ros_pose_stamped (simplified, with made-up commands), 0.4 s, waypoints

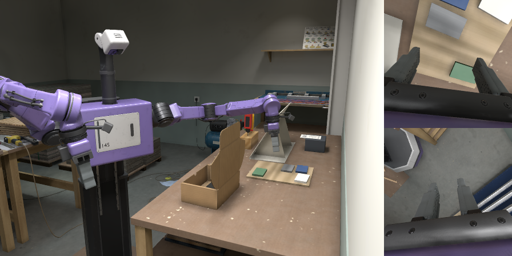R 554 -261 242, 1 17 -98, 100 -7 0, 34. L 401 695 125, 14 9 -99, 63 -77 2, 94. Base. Camera 1372 -485 574, -80 56 -23, 58 82 -1
right_pose: {position: {x: 0.5540, y: -0.2609, z: 0.2420}, orientation: {x: -0.729, y: -0.679, z: -0.064, w: 0.059}}
right_gripper: {position: 0.0336}
left_pose: {position: {x: 0.4013, y: 0.6946, z: 0.1255}, orientation: {x: -0.938, y: -0.337, z: -0.082, w: 0.017}}
left_gripper: {position: 0.0939}
base: {forward: 0.0000, left: 0.0000, turn_left: 0.000}

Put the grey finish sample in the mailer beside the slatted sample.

right_pose: {position: {x: 0.5540, y: -0.2614, z: 0.2419}, orientation: {x: -0.729, y: -0.679, z: -0.063, w: 0.060}}
left_pose: {position: {x: 0.4409, y: 0.7400, z: 0.0819}, orientation: {x: -0.965, y: -0.240, z: -0.100, w: 0.025}}
base: {forward: 0.0001, left: -0.0001, turn_left: 0.000}
